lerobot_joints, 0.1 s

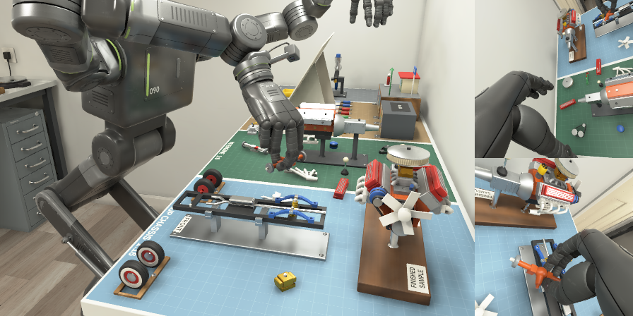R joints 133 40 -121 108 -107 75 -86, 558 -217 910, -1 -1 -100, 90 -44 -1, 6, tips 15 34 124, 24 56 125, 7 55 125, -10 42 57, -22 41 51. L joints 111 45 -54 76 98 -99 -14, 547 254 1116, 0 0 -100, -62 78 0, 96, tips 15 12 123, 21 -106 124, 4 -106 125, -13 -107 122, -28 -104 102. Torso joints 174. Base. Camera 837 -805 1181, -49 78 -38, 85 52 -2
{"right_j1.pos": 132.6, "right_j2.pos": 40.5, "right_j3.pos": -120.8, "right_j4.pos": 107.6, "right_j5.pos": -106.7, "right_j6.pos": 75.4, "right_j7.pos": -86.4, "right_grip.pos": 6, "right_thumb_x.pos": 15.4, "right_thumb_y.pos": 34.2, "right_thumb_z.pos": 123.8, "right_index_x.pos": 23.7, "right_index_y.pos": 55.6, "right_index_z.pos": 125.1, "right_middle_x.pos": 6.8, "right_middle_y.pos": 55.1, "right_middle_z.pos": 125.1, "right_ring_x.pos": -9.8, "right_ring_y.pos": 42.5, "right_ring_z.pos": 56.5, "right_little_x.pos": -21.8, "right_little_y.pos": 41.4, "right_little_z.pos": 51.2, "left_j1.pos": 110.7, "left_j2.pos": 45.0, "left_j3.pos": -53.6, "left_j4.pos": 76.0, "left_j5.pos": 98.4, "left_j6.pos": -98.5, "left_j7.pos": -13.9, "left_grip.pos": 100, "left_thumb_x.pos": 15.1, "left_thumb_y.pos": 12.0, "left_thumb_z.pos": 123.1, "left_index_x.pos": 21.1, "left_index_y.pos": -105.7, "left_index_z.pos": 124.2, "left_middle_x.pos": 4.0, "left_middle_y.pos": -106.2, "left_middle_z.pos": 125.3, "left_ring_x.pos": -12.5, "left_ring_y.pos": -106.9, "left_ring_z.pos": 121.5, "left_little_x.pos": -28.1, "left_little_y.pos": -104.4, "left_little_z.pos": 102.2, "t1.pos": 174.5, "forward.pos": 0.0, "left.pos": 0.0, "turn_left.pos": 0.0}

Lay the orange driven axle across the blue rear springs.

{"right_j1.pos": 131.1, "right_j2.pos": 47.7, "right_j3.pos": -121.1, "right_j4.pos": 102.4, "right_j5.pos": -105.6, "right_j6.pos": 61.4, "right_j7.pos": -112.9, "right_grip.pos": 0, "right_thumb_x.pos": 17.0, "right_thumb_y.pos": 47.2, "right_thumb_z.pos": 119.7, "right_index_x.pos": 22.5, "right_index_y.pos": 50.3, "right_index_z.pos": 122.9, "right_middle_x.pos": 6.1, "right_middle_y.pos": 48.4, "right_middle_z.pos": 121.9, "right_ring_x.pos": -9.9, "right_ring_y.pos": 42.7, "right_ring_z.pos": 56.3, "right_little_x.pos": -21.1, "right_little_y.pos": 40.6, "right_little_z.pos": 52.0, "left_j1.pos": 110.7, "left_j2.pos": 45.0, "left_j3.pos": -53.6, "left_j4.pos": 75.9, "left_j5.pos": 98.4, "left_j6.pos": -98.5, "left_j7.pos": -14.0, "left_grip.pos": 100, "left_thumb_x.pos": 15.1, "left_thumb_y.pos": 12.0, "left_thumb_z.pos": 123.1, "left_index_x.pos": 21.1, "left_index_y.pos": -105.7, "left_index_z.pos": 124.2, "left_middle_x.pos": 4.0, "left_middle_y.pos": -106.2, "left_middle_z.pos": 125.3, "left_ring_x.pos": -12.5, "left_ring_y.pos": -106.9, "left_ring_z.pos": 121.5, "left_little_x.pos": -28.1, "left_little_y.pos": -104.4, "left_little_z.pos": 102.2, "t1.pos": 174.4, "forward.pos": 0.0, "left.pos": 0.1, "turn_left.pos": 0.0}
